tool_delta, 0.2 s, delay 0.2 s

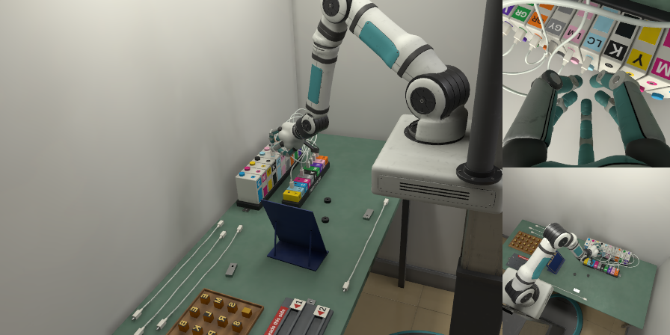R 19 778 1597, -50 58 65, -87 -30 -39, 28, tips 0 -22 147, 21 -7 147, 13 17 147, -13 18 147, -21 -7 147. Base. Camera 1775, -5 48 88, 99 10 0

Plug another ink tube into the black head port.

R509569455493522489500t500500500i500500500m500500500r500499500l500500501
